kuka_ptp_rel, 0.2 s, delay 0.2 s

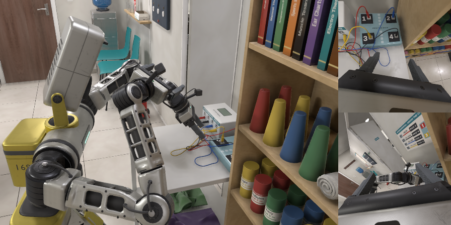R joints 81 17 -29 124 -119 74 59, 370 42 1301, 49 87 -7, 77 -47 -42, 110. L joints 114 52 -103 115 -108 70 64, 516 191 1024, 62 -4 -79, -7 -100 0, 80. Torso joints 360. Base. Camera 347 -863 1635, 3 89 -45, 100 -4 1

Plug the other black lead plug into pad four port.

END
